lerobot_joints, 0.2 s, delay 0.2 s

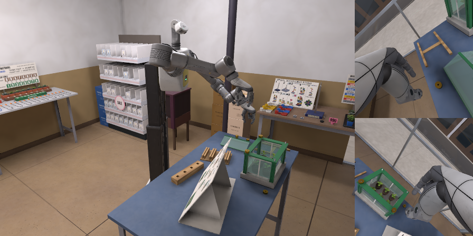R joints 51 109 -60 136 60 -55 73, 522 -457 441, 0 0 -100, 97 -23 0, 21, tips 14 24 134, 17 77 136, 7 47 80, -11 43 71. L joints 40 28 -67 104 15 -73 63, 598 16 145, 0 2 -100, -95 30 1, 20, tips 14 -25 134, 16 -76 135, 7 -47 80, -11 -44 71. Torso joints 899. Base. Camera 441 -1721 851, -20 91 -37, 98 21 -2
{"right_j1.pos": 50.9, "right_j2.pos": 108.7, "right_j3.pos": -59.6, "right_j4.pos": 135.8, "right_j5.pos": 59.5, "right_j6.pos": -54.6, "right_j7.pos": 72.9, "right_grip.pos": 21, "right_thumb_x.pos": 14.3, "right_thumb_y.pos": 24.4, "right_thumb_z.pos": 134.1, "right_index_x.pos": 16.8, "right_index_y.pos": 77.0, "right_index_z.pos": 135.5, "right_middle_x.pos": 6.8, "right_middle_y.pos": 46.8, "right_middle_z.pos": 80.3, "right_ring_x.pos": -10.7, "right_ring_y.pos": 43.4, "right_ring_z.pos": 71.4, "left_j1.pos": 40.0, "left_j2.pos": 27.7, "left_j3.pos": -66.5, "left_j4.pos": 103.8, "left_j5.pos": 14.6, "left_j6.pos": -73.1, "left_j7.pos": 62.6, "left_grip.pos": 19, "left_thumb_x.pos": 14.4, "left_thumb_y.pos": -25.3, "left_thumb_z.pos": 133.9, "left_index_x.pos": 16.2, "left_index_y.pos": -76.3, "left_index_z.pos": 135.0, "left_middle_x.pos": 6.7, "left_middle_y.pos": -47.0, "left_middle_z.pos": 79.9, "left_ring_x.pos": -10.7, "left_ring_y.pos": -43.5, "left_ring_z.pos": 71.1, "t1.pos": 899.3, "forward.pos": 0.0, "left.pos": 0.0, "turn_left.pos": 0.0}

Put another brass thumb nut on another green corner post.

{"right_j1.pos": 50.6, "right_j2.pos": 109.2, "right_j3.pos": -59.8, "right_j4.pos": 136.1, "right_j5.pos": 59.2, "right_j6.pos": -53.3, "right_j7.pos": 72.4, "right_grip.pos": 20, "right_thumb_x.pos": 13.9, "right_thumb_y.pos": 24.1, "right_thumb_z.pos": 134.1, "right_index_x.pos": 16.4, "right_index_y.pos": 77.3, "right_index_z.pos": 135.5, "right_middle_x.pos": 6.7, "right_middle_y.pos": 46.9, "right_middle_z.pos": 80.1, "right_ring_x.pos": -10.7, "right_ring_y.pos": 43.4, "right_ring_z.pos": 71.4, "left_j1.pos": 37.5, "left_j2.pos": 21.5, "left_j3.pos": -69.8, "left_j4.pos": 89.8, "left_j5.pos": 9.5, "left_j6.pos": -61.6, "left_j7.pos": 62.7, "left_grip.pos": 20, "left_thumb_x.pos": 14.4, "left_thumb_y.pos": -24.6, "left_thumb_z.pos": 134.3, "left_index_x.pos": 15.9, "left_index_y.pos": -77.0, "left_index_z.pos": 135.0, "left_middle_x.pos": 6.2, "left_middle_y.pos": -47.0, "left_middle_z.pos": 80.0, "left_ring_x.pos": -10.8, "left_ring_y.pos": -43.8, "left_ring_z.pos": 71.1, "t1.pos": 900.2, "forward.pos": 0.0, "left.pos": -0.1, "turn_left.pos": 0.0}
